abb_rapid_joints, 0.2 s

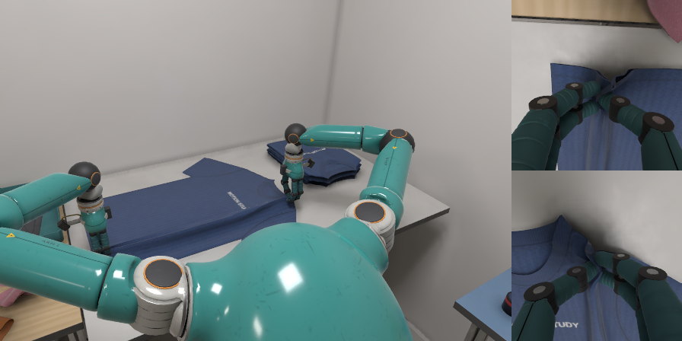R joints 123 85 -89 104 -78 83 42, 522 -291 851, 2 0 -100, -100 -7 -2, 0, tips 0 -7 145, 12 6 146, -12 8 146. L joints 126 93 -93 111 -76 82 47, 484 322 852, 0 0 -100, 100 7 0, 0, tips 0 10 145, 12 -4 146, -12 -4 146. Torso joints 333. Base. Camera -372 286 1531, 79 -39 -48, -43 -90 3
T_ROB_R: MoveAbsJ [123.2,84.6,-88.6,104.4,-77.8,82.9,41.8], vmax, fine, tool0;
T_ROB_R: g_MoveTo 0.0;
T_ROB_R: Set_thumb [0.0,-6.9,144.9];
T_ROB_R: Set_index [11.5,6.1,146.2];
T_ROB_R: Set_middle [-11.5,7.6,146.2];
T_ROB_L: MoveAbsJ [126.3,92.7,-93.3,111.0,-76.2,82.1,47.5], vmax, fine, tool0;
T_ROB_L: g_MoveTo 0.0;
T_ROB_L: Set_thumb [0.0,10.2,144.8];
T_ROB_L: Set_index [11.5,-4.2,146.1];
T_ROB_L: Set_middle [-11.5,-4.1,145.9];
Set_torso [333.4];
Set_base [0.0,0.0,0.0];

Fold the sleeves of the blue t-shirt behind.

T_ROB_R: MoveAbsJ [124.4,84.4,-87.6,103.2,-77.5,84.4,41.4], vmax, fine, tool0;
T_ROB_R: Set_thumb [0.0,22.9,125.0];
T_ROB_R: Set_index [11.5,-17.5,132.7];
T_ROB_R: Set_middle [-11.5,-16.3,132.8];
T_ROB_L: MoveAbsJ [127.4,92.9,-92.0,110.2,-76.1,83.2,47.1], vmax, fine, tool0;
T_ROB_L: Set_thumb [0.0,-20.1,125.2];
T_ROB_L: Set_index [11.5,19.7,132.0];
T_ROB_L: Set_middle [-11.5,19.5,132.0];
Set_base [-0.1,0.0,0.0];
